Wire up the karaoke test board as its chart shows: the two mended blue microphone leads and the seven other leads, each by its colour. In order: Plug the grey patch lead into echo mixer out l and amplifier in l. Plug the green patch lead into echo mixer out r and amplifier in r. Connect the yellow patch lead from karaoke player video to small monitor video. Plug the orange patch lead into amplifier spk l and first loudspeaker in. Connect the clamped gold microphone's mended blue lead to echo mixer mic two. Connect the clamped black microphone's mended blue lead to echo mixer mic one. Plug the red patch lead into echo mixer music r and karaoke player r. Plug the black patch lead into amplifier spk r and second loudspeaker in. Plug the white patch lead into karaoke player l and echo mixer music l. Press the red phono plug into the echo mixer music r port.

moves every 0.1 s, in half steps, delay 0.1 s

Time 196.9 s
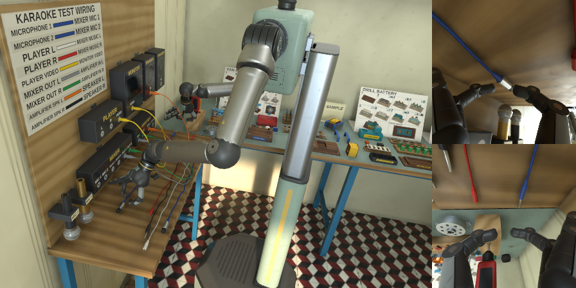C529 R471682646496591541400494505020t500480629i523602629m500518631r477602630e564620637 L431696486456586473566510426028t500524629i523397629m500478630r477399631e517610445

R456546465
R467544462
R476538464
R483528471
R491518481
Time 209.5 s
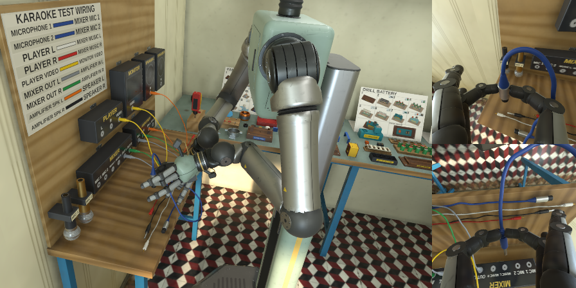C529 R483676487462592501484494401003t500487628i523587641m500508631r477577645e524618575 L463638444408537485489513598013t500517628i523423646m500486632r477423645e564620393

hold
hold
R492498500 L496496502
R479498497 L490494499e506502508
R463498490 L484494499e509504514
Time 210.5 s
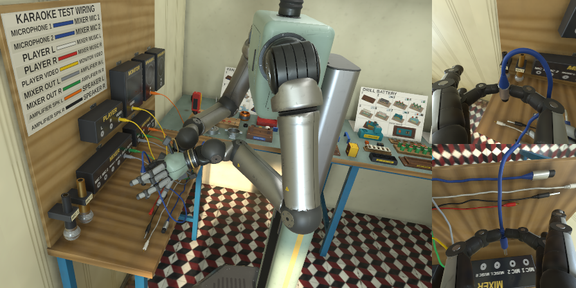C529 R463676484462593501484495401003t500487628i523587641m500508631r477577645e525622565 L454636444408537484489513598013t500517629i523422645m500486632r477423645e565622398

R412496489499498501500t500512491i500502499m500483488 L462486497e485510522
R422496499t500514490m500480486 L466488499e476508511
R435496506t500515489m500478484 L472488498
R445496509m500479485r500499500 L479490499
R461498507t500513491m500481488 L484492499
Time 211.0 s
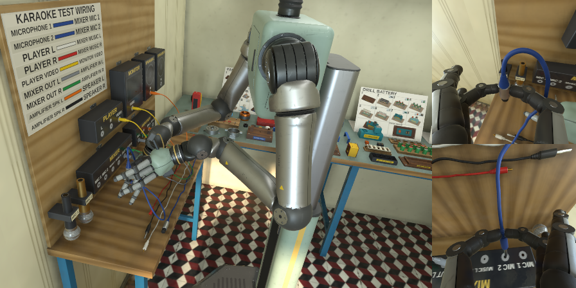C529 R441676483462593500485494401003t500487628i523589640m500508630r477578645e517621554 L444633443408537485489513598013t500517629i523422645m500486632r477423645e561624403

R473496505t500509493i500498501m500486492r500497501 L490494502
R487496505t500507495i500499501m500489495 L496494502
Ri500499501r500499500
Ri500498501m500489494r500501500
Ri500501500r500502499
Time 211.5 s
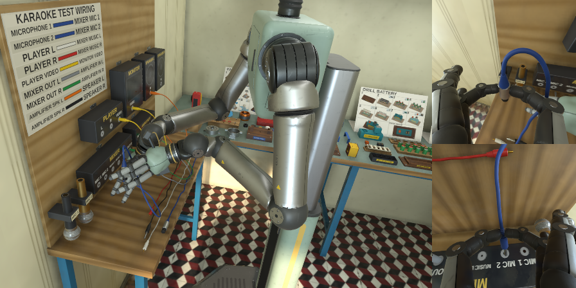C529 R435676484462592500485494401003t500487628i523588641m500508631r477575646e515621552 L442632443408537485489513598013t500517629i523422645m500486632r477423645e559625404

hold
hold
R501500501500500497500
R503498500498502493500
R504498498497502489500
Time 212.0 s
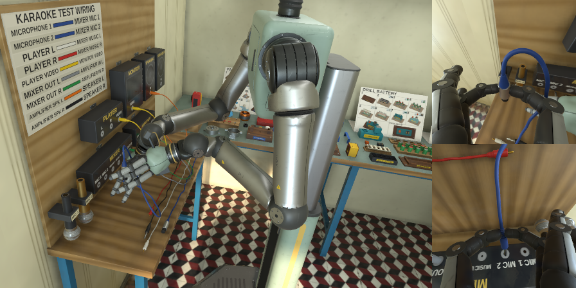C529 R435676484463593500485494401003t500487628i523587641m500508631r477577645e515621552 L442632443408537485489513598013t500517629i523422645m500486632r477423645e559625404

R504498501497502486500
R504498501496502483500
R504500501498504482500
R506500500496504483500
R506498500497502486500
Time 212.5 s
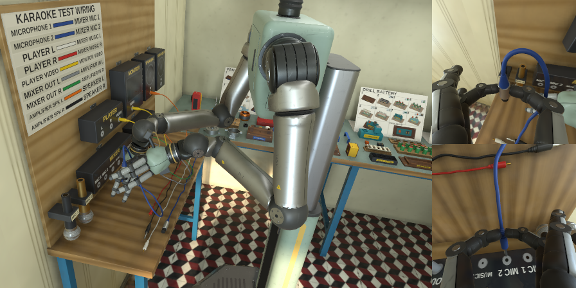C529 R437676484478597497481493402003t500487628i523587641m500508631r477577645e519623540 L442632443408537485489513598013t500517629i523422645m500486632r477423645e559625404

R504498501497502489500
R503498500498502490500
R503498500
hold
hold
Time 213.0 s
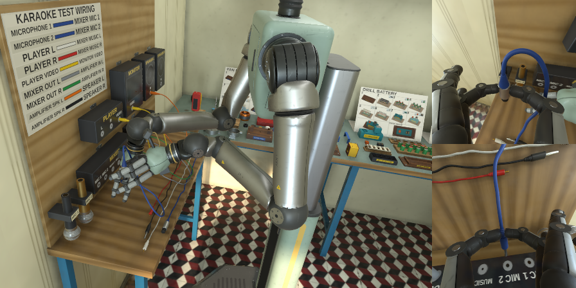C529 R437676483486599496479493402003t500487628i523587641m500508631r477577645e520622532 L442632443408537485489513599013t500517629i523422645m500486632r477423645e559625404

hold
R492494503
R482488505499500499500
R476486505498502496500
R476490502
R478496504
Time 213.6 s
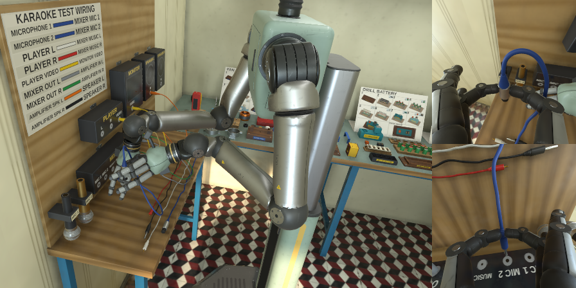C529 R434675484488599495479492403003t500487628i523587641m500508631r477577645e517621531 L442632443408537485489513598013t500517629i523422645m500486632r477423645e559625404

R482498505
R485500505
R485500505
R485500505
R485498505
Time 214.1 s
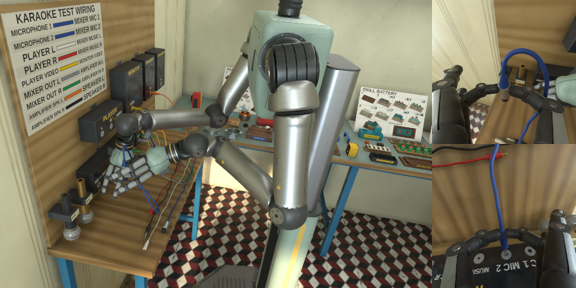C529 R428675485488599495478493403003t500487628i523587641m500508631r477577645e512619530 L442632443408537485489513599013t500517629i523422645m500486632r477423645e559625404

R485498505
R482498505t500510493m500486491
R482500505t500511492m500483489
R482498505t500513491m500481487
R480496506t500514490m500479485
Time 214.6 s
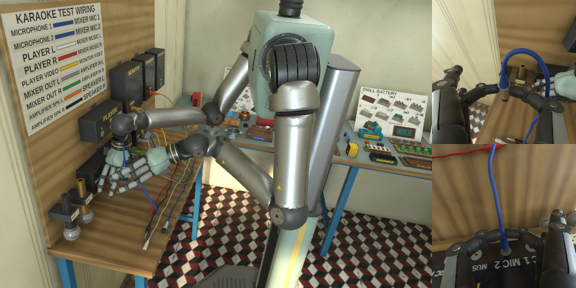C529 R425675485488599495479493403003t500487628i523587641m500508630r477577645e508617530 L442632443408537485489513599013t500517629i523422645m500486632r477423645e559625403

R478496507t500516489m500477483
R480496506t500516488m500476482
R485492505
R487492505t500515490m500475480
hold
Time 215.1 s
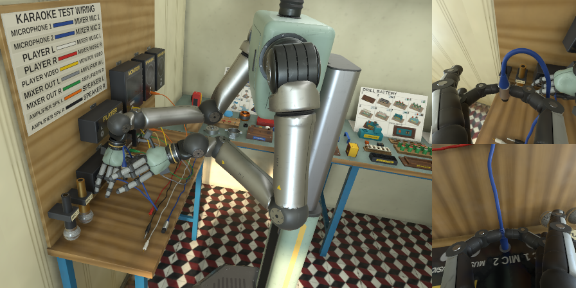C529 R422675486488599496479493403002t500487628i523587641m500508630r477577645e506615530 L442632443408537485489513599013t500517629i523422645m500486632r477423645e559625404

hold
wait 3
R490494505
R493496505
Re489492503
Re476486508
